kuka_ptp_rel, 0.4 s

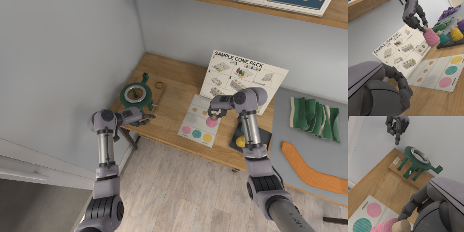R joints 24 14 91 44 -92 -48, 556 -274 211, 0 0 -100, 57 82 0, 8, tips 14 29 124, 22 61 125, 5 45 63, -12 42 56, -28 40 51. L joints 28 -4 76 47 -81 -65, 592 82 178, 12 -28 -95, -35 88 -31, 0, tips 33 -78 95, 26 -110 121, 5 -40 64, -11 -38 59, -27 -36 55. Torso joints 678. Base. Camera 224 -11 892, 47 -8 -88, -18 -98 0

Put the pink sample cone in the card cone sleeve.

R: PTP_REL {A1 4.01, A2 -12.71, A3 -8.52, A4 -11.38, A5 2.17, A6 -4.85}
R: GRIP(0.0)
